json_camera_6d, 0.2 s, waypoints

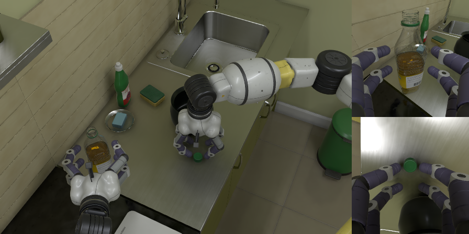R 88 117 1546, 3 59 81, -99 -9 10, 44, tips 29 -35 234, 29 34 234, -29 34 234, -29 -34 234. L -267 129 1377, -13 -54 83, 99 -12 7, 101, tips 29 63 234, 29 -63 234, -29 -63 234, -29 62 234. Camera 1302, -2 -64 -77
{"right": {"position": [0.088, 0.117, 1.546], "rotation": [-0.131, 0.806, -0.577, -0.991, -0.087, 0.103], "gripper": 0.044, "thumb": [0.029, -0.035, 0.234], "index": [0.029, 0.034, 0.234], "middle": [-0.029, 0.034, 0.234], "ring": [-0.029, -0.034, 0.234]}, "left": {"position": [-0.267, 0.129, 1.377], "rotation": [-0.061, -0.833, -0.550, 0.990, -0.121, 0.072], "gripper": 0.101, "thumb": [0.029, 0.063, 0.234], "index": [0.029, -0.063, 0.234], "middle": [-0.029, -0.063, 0.234], "ring": [-0.029, 0.062, 0.234]}}

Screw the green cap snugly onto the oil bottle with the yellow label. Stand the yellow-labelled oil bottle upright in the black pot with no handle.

{"right": {"position": [0.088, 0.120, 1.550], "rotation": [-0.130, 0.804, -0.580, -0.991, -0.088, 0.099], "gripper": 0.046, "thumb": [0.029, -0.036, 0.234], "index": [0.029, 0.036, 0.235], "middle": [-0.029, 0.036, 0.234], "ring": [-0.029, -0.035, 0.234]}, "left": {"position": [-0.270, 0.121, 1.390], "rotation": [-0.060, -0.831, -0.553, 0.989, -0.125, 0.079], "gripper": 0.103, "thumb": [0.029, 0.065, 0.234], "index": [0.029, -0.065, 0.234], "middle": [-0.029, -0.065, 0.234], "ring": [-0.029, 0.066, 0.234]}}
